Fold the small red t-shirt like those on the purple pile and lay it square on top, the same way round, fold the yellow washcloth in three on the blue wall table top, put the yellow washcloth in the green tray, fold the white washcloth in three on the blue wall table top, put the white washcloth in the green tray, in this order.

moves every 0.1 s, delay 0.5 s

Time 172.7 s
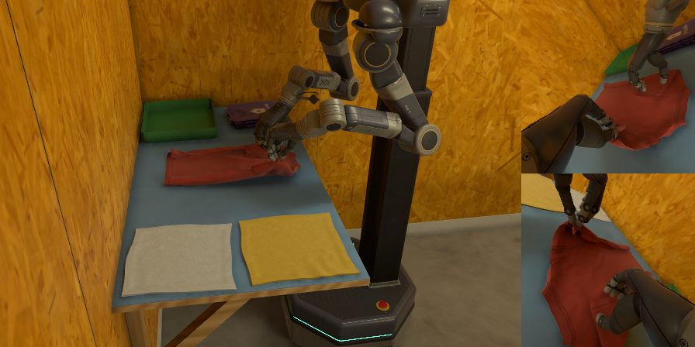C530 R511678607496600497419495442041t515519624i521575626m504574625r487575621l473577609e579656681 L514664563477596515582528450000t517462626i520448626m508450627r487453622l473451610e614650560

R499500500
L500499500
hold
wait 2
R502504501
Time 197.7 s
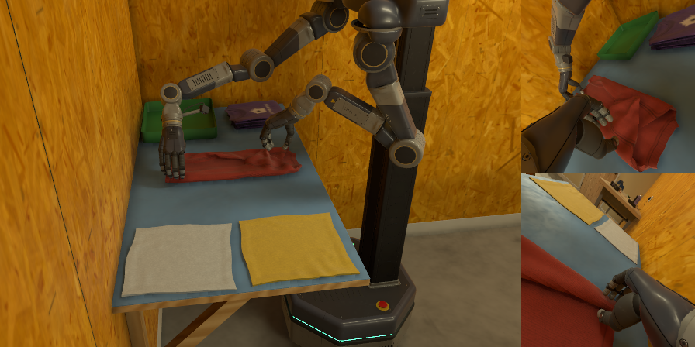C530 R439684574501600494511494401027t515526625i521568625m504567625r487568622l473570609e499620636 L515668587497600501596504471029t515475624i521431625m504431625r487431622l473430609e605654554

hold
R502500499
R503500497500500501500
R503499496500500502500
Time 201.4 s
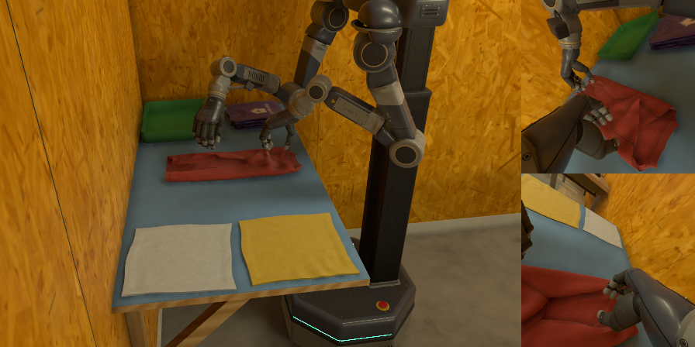C530 R466669594499600496462496408039t515520625i521574625m504574625r487574622l473576609e533655654 L515669586497600501595503470042t515481624i521425625m504424625r487424622l473423609e606654554

R537500520501506499500 L508502496500506500500
R537500519500507499500 L507503497500506500500
R537500518500507500500 L507503499500506500500
R537503514500506500500 L507504500500505500500
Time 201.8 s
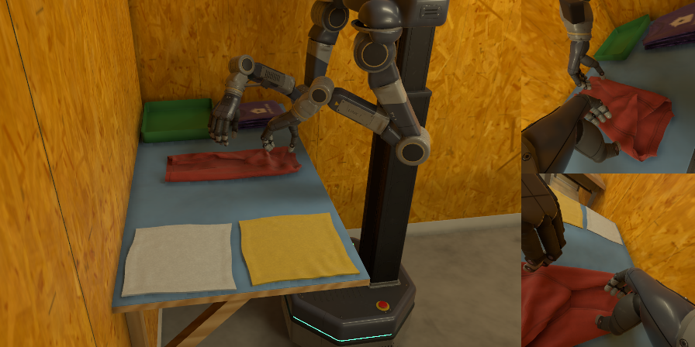C530 R481668604498600496453496412046t515516625i521577625m504577625r487578622l473580609e547659659 L518669583497600501592503462046t515484624i521423625m504422625r487422622l472421609e610652554

R538508510500506500500 L506505501500505501500
R537512506500506500500 L506507502500504501500
R535513502499506500500 L507510503501502500500
R531514500499505500500 L507512503501502501500
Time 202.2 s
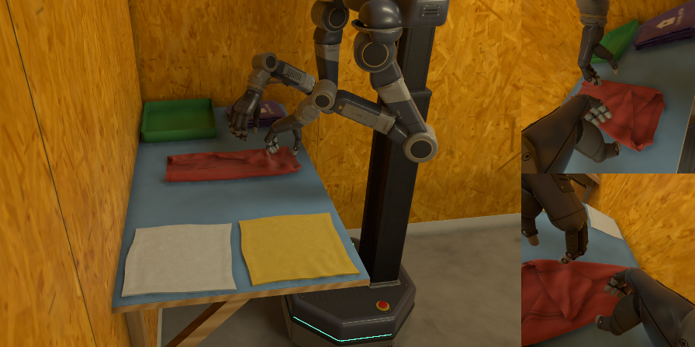C530 R496668611498600497445496417046t515516625i521577625m504577625r487578622l473580609e565660667 L521670582497600502589503454046t515484624i521423625m504422625r487422622l472421609e614650554

R527513499500504500500 L506512503
R519509498 L504508502
R508504499500501500500 L502504501
hold
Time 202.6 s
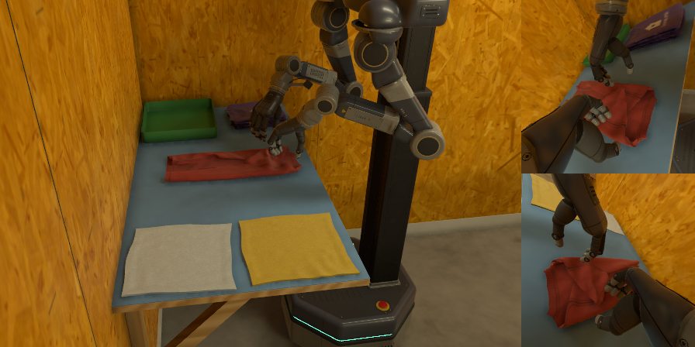C530 R512673614497600496437495423046t515516625i521577625m504577625r487578622l473580609e586654677 L523673583497600502586504449046t515484624i521423625m504422625r487422622l472421609e618647553

R500500500500500500500
hold
hold
hold
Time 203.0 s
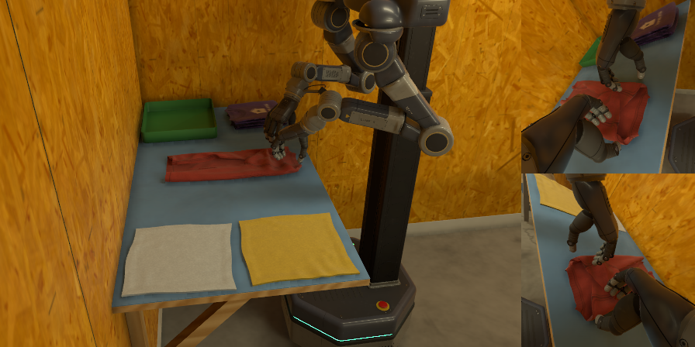C530 R520677614497600496434495425046t515516625i521577625m504577625r487578622l473580609e595649683 L525677584496600503585505448046t515484624i521423625m504422625r487422622l472421609e622644552

hold
R500501500
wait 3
R500504500 L500503501500501500500
R501507500 L500507501
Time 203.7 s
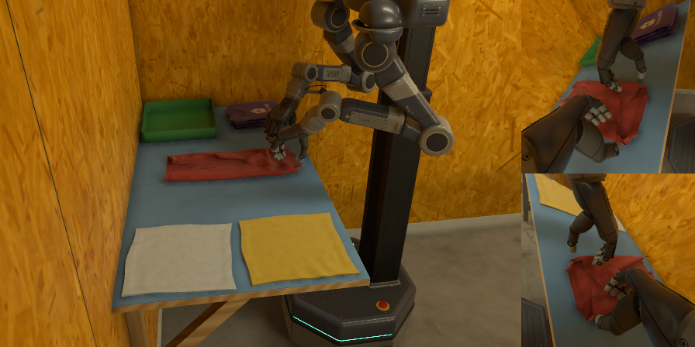C530 R520677613497600496434495425046t515516625i521577625m504577625r487578622l473580609e595649683 L525677584496600503585505448046t515484624i521423625m504422625r487422622l472421609e622644552

R501510500 L501510500
R501512500 L501512500
R501512500 L501513500
R501511500 L501512500
